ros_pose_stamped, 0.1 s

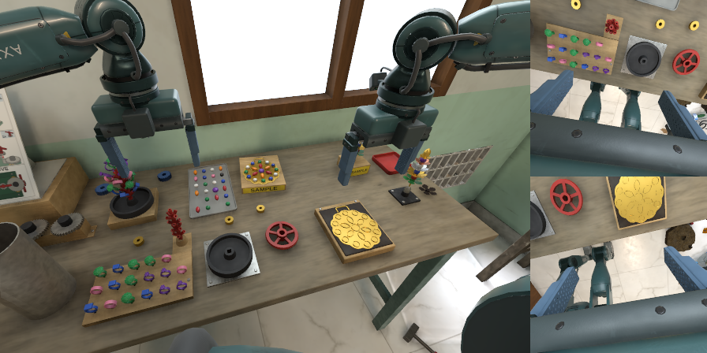R 378 -300 285, 0 0 -100, 0 -100 0, 110. L 481 67 302, 0 0 -100, 0 -100 0, 110. Base. Head -15 40. Camera 113 -24 548, 74 -20 -64, -26 -96 0
right_pose: {position: {x: 0.3779, y: -0.3003, z: 0.2853}, orientation: {x: -1.000, y: 0.001, z: 0.000, w: 0.001}}
right_gripper: {position: 0.1100}
left_pose: {position: {x: 0.4806, y: 0.0668, z: 0.3020}, orientation: {x: -1.000, y: 0.000, z: 0.001, w: 0.001}}
left_gripper: {position: 0.1100}
base: {forward: 0.0000, left: 0.0000, turn_left: 0.000}
head: {pan: -0.268, tilt: 0.694}

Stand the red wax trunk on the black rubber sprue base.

right_pose: {position: {x: 0.3768, y: -0.2990, z: 0.2862}, orientation: {x: -1.000, y: 0.001, z: 0.000, w: 0.000}}
left_pose: {position: {x: 0.4795, y: 0.0681, z: 0.3026}, orientation: {x: -1.000, y: 0.000, z: 0.000, w: 0.000}}
base: {forward: 0.0108, left: -0.0144, turn_left: -0.016}
